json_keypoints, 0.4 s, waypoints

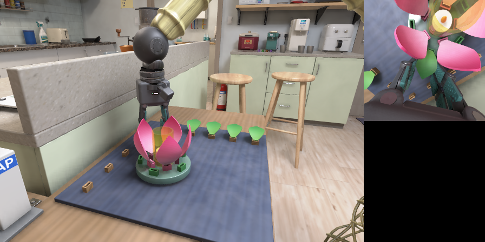R 800 -53 71, 0 0 -100, 90 44 0, 42. Base. Camera 652 509 331, 12 -92 -37, -99 -13 1
{"arm": {"points": [800.5, -53.0, 191.0, 772.3, -66.5, 71.1, 827.8, -39.6, 70.9]}, "base": [0.0, 0.0, 0.000]}

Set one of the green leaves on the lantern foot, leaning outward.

{"arm": {"points": [799.7, -52.4, 191.0, 764.5, -69.4, 71.1, 834.4, -35.4, 70.9]}}
